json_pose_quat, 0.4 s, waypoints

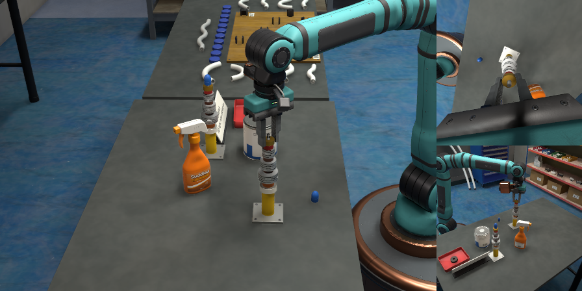R 645 241 230, 0 0 -100, 93 37 0, 28. Camera 939 1421 967, -12 -84 -53, -99 17 -4
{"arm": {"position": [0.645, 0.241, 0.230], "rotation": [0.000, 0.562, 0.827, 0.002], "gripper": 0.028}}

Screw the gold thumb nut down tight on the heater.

{"arm": {"rotation": [0.001, 0.884, 0.468, 0.001], "gripper": 0.000}}
